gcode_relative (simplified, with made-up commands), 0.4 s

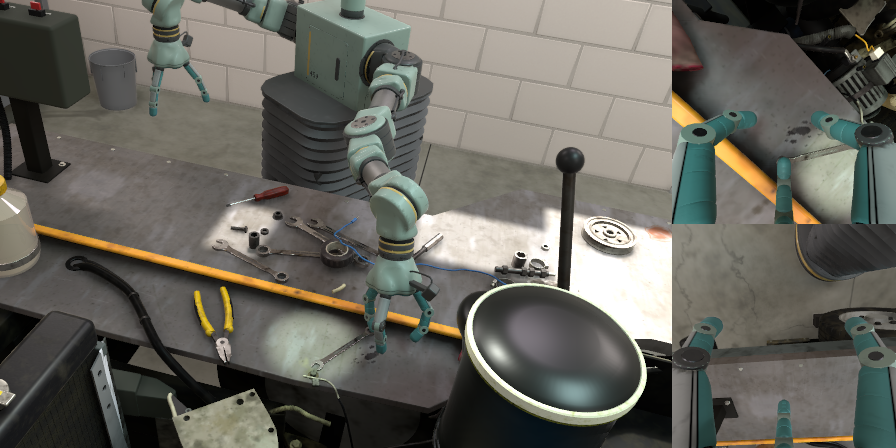R 507 -106 120, 0 0 -100, 0 100 0, 142, tips 0 -82 147, 71 41 147, -71 41 147. L 548 720 20, 18 29 -94, 89 35 28, 70, tips 0 43 146, 37 -21 145, -38 -22 146. Camera 1146 1161 796, -56 -57 -60, -75 65 9

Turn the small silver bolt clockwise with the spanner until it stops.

T2 G91 G1 X12.4 Y-4.1 Z1.0 A-1.2 B-1.8 C-0.2 S43.5
T2 M100 (thumb) 0.0 -13.7 -12.7
T2 M100 (index) -12.7 7.7 -12.4
T2 M100 (middle) 13.3 7.4 -12.8
